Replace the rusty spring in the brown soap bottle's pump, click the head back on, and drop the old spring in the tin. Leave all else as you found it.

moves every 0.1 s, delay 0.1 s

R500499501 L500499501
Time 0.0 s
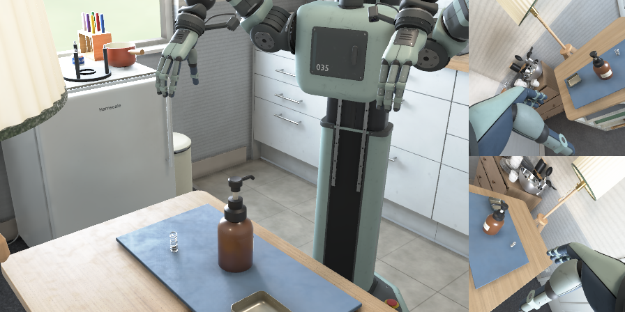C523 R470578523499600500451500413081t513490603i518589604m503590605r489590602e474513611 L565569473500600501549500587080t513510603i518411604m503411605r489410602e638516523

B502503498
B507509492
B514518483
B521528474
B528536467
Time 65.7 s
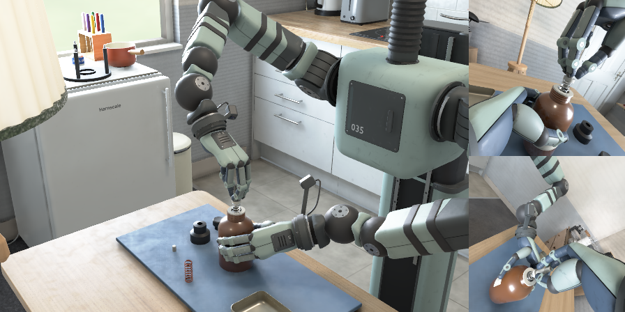C523 R498613466504600493561491421005t513529604i520547606m504546606r492536547e489543555 L498635466430534563567500574060t513495605i518422605m504422605r490423602e594591411

R500479501t500491500i499511499m500512499r500499504
R498478504t500488501i500512500m500513500r500497505 Lt501468495i498516500r501506500
R494483508500500501500t500487500i500512500m501513500r500498506
R486489517501500501500t500491500
R477494525502500501500t500496500r500500503
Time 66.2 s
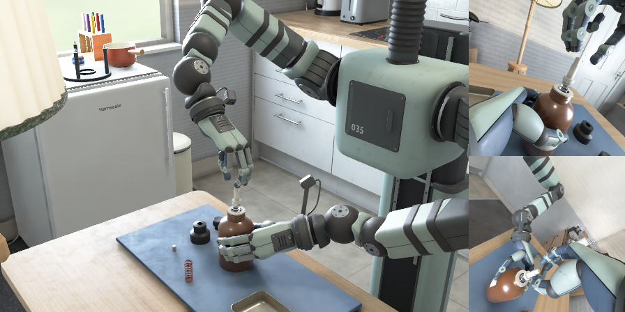C523 R496604468503600493561492421034t513515604i520562605m505562605r492534553e491540559 L498635466430534563567500574060t513495605i517422605m503422605r490423602e594591411

R470499533t500500501r500500502
R468505536502499501500t500501500
R472516532t500501500
R479528524502500501500e492512507
R489541514503500501500e489516498
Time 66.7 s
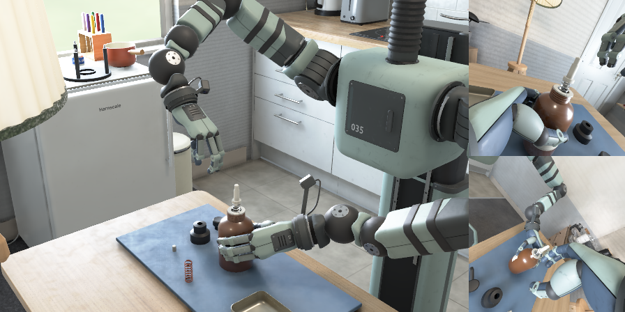C523 R481608484502600495562495422038t513514604i520564605m505565605r492534555e489542568 L499635466430534563567500574060t513495605i517422605m503422605r490423602e594591411

R496549506503500501500
R500549501502500501500
R502543500501500501500
R502531500501500501500
R502521501
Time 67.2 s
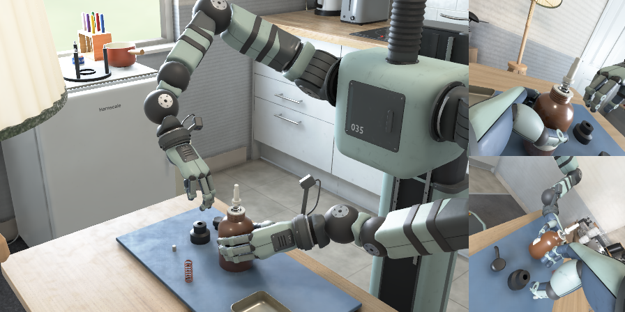C523 R479631486501600499562499422038t513514604i520564605m505565605r492534555e484550563 L498635466430534563567500574060t513495605i517422605m503422605r490423602e594591411

R501510500
R501503500
hold
hold
hold
R501508501
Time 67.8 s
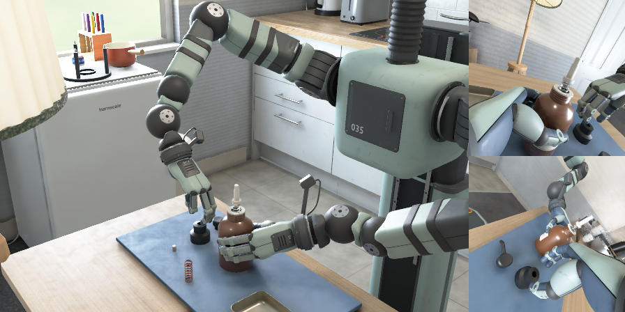C523 R479635486501600500562499421038t513514604i520564605m505565605r492534555e483551562 L498635466430534563567500574060t513495605i517422605m503422605r490423602e594591411

R501515502500501501500t500502500i500498500m500498500
R501517502t500505500i500495500m500495500
R501513501t500509500i500491500m500492500
R500507501t500505500i500495500m500495500
Rt500504500i500495500m500495500
